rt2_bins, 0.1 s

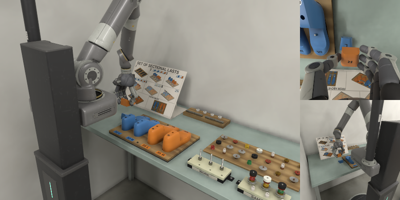R 445 166 106, 1 0 -100, -1 100 0, 51, tips 0 -37 175, 30 36 178, 0 38 178, -30 36 178. Base. Camera -545 -893 709, 69 61 -38, 66 -75 1

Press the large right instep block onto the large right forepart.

0 126 107 132 128 128 128 194 128 128 128 128 128 128 128 128 128 128 129 128 128 128 128
